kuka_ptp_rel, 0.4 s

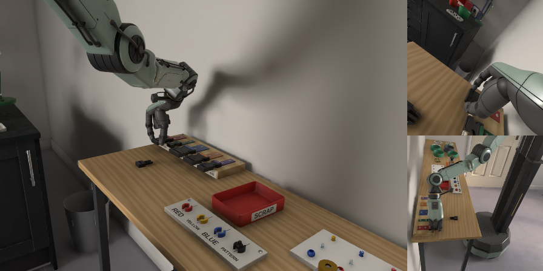R joints -27 40 39 36 -64 -73, 615 404 45, 0 0 -100, 4 100 0, 23, tips 25 27 149, 26 84 151, 8 54 76, -14 52 68. Torso joints 730. Camera 9 -523 437, 63 71 -33, 76 -65 3

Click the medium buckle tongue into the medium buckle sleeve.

PTP_REL {A1 -0.10, A2 -3.37, A3 9.38, A4 -1.54, A5 -4.85, A6 3.84}
GRIP(30.2)
SET_thumb({thumb_x -4.0, thumb_y -4.7, thumb_z -0.2})
SET_index({index_x -4.9, index_y 6.0, index_z -0.2})
SET_middle({middle_x 0.0, middle_y 0.0, middle_z 7.1})
SET_ring({ring_x 0.0, ring_y -1.0, ring_z 5.9})
